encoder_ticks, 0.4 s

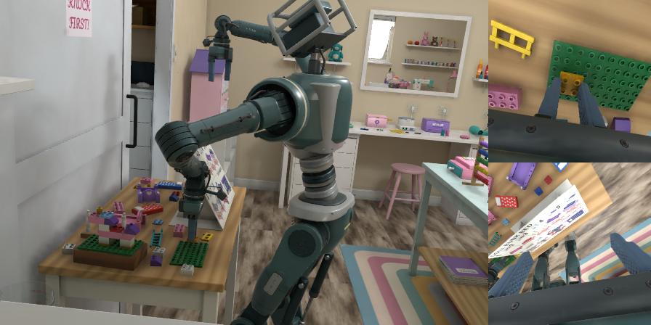R joints 135 32 -119 76 -54 98 -143, 495 -213 498, 0 0 -100, 0 -100 0, 110. L joints 63 66 -109 127 -128 65 -83, 274 262 47, 0 1 -100, -43 90 1, 25. Torso joints 450. Base. Camera -489 1431 638, 44 -86 -24, -88 -47 8
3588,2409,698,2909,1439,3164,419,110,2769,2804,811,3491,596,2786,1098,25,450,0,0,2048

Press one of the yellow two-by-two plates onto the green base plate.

3588,2409,698,2910,1439,3163,420,110,2771,2786,779,3468,580,2754,1110,0,450,0,0,2048
